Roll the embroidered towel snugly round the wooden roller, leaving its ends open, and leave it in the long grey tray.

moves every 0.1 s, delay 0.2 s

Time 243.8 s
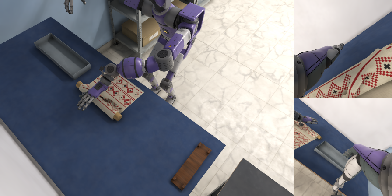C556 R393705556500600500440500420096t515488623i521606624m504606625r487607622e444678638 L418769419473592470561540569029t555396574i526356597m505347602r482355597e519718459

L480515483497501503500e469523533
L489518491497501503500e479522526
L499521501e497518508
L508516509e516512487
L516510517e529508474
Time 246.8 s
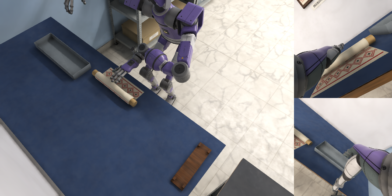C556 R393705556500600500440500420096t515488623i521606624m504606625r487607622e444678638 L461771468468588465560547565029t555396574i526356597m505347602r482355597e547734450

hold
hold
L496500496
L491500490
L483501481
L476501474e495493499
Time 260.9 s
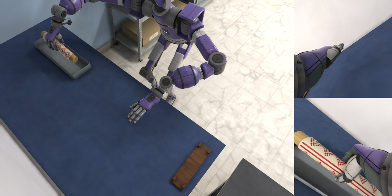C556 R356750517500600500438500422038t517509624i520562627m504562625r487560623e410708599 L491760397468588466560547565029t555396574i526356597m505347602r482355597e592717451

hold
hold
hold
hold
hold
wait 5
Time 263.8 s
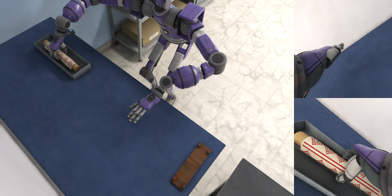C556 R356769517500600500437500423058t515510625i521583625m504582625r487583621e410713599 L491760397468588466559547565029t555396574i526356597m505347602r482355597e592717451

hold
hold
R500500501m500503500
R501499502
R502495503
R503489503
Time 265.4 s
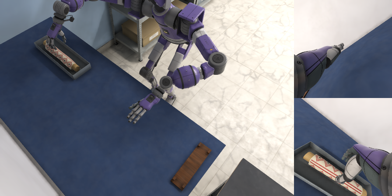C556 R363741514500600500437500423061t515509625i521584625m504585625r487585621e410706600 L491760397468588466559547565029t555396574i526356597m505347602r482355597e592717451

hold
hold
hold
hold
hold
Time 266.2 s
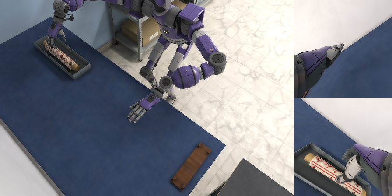C556 R363740514500600500437500423061t515509625i521584625m504585625r487585621e410706599 L491760397468588466559547565029t555396574i526356597m505347602r482355597e592717451

done
